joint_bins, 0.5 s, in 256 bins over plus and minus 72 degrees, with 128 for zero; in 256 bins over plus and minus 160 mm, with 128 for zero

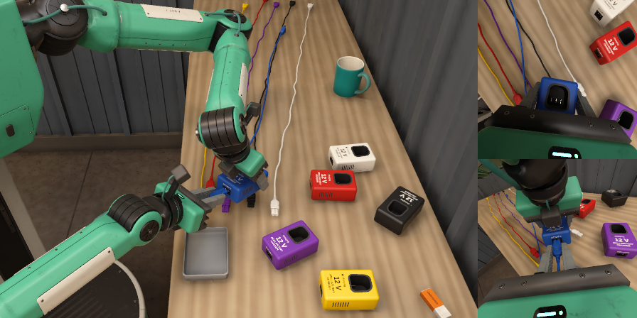R joints 64 2 -91 93 -120 24 4, 443 314 90, 0 91 -42, 100 -1 -1, 18. L joints 42 67 -54 124 -125 110 138, 444 425 66, -1 41 -91, 100 0 -1, 65. Torso joints 654. Camera 928 -131 795, -50 54 -68, 73 68 0

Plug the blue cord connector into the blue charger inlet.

127 126 127 125 128 127 127 0 128 128 128 128 128 128 128 127 129
